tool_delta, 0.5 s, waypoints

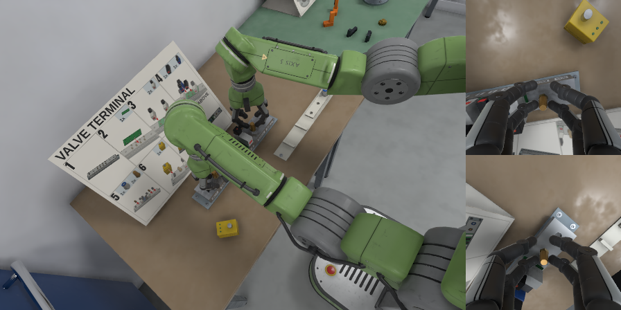R -62 637 468, 0 100 0, 100 0 5, 18, tips 18 -17 146, 18 17 147, -18 16 147, -18 -15 147. L -160 637 291, 0 100 0, -78 0 -63, 19, tips 18 18 147, 18 -18 147, -18 -15 147, -18 16 147. Base. Camera 699, -16 86 48, 98 18 0

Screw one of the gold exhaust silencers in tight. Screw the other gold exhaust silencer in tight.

R500499500501501490495t500504500i500496499m500497500r500503500 L500498500500500489493t500496500i500505500m500503500r500496500 B500500500
